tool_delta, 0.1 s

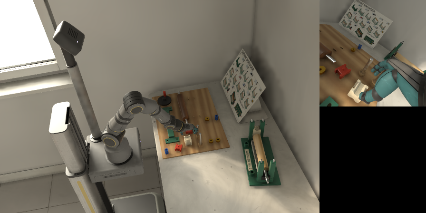R -1 1437 1323, -5 97 25, 98 0 18, 58, tips 13 5 104, 18 75 105, 3 75 105. Base. Camera 2283, -8 67 73, 99 12 0

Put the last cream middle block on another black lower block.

R492498527499500501491t500505500i500494500m500495500 B500500500
